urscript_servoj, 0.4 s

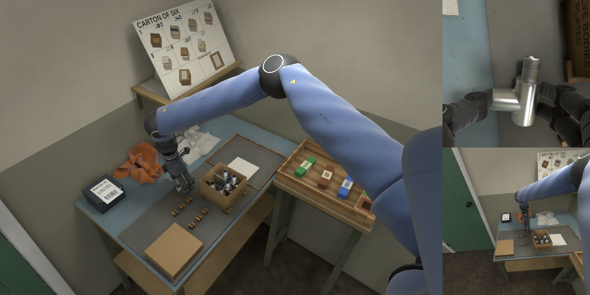R joints 98 16 -128 73 -65 12 -39, 913 -169 46, 1 -15 -99, -99 -11 1, 49, tips 0 -35 176, 15 37 178, -15 36 178. Torso joints 750. Base. Camera 147 194 988, 60 -45 -67, -60 -80 0
servoj([1.7100, 0.2781, -2.2294, 1.2745, -1.1319, 0.2107, -0.6728])
rq_move(173)
set_thumb([0.000, -0.035, 0.176])
set_index([0.015, 0.037, 0.178])
set_middle([-0.015, 0.036, 0.178])
set_torso([0.750])
set_base([0.000, 0.000, 0.0000])

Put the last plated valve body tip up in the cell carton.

servoj([1.7262, 0.1547, -2.2997, 1.3892, -1.2342, -0.1278, -0.8829])
rq_move(197)
set_thumb([0.000, -0.015, 0.170])
set_index([0.015, 0.020, 0.174])
set_middle([-0.015, 0.017, 0.173])
set_torso([0.751])
set_base([0.000, 0.000, -0.0005])
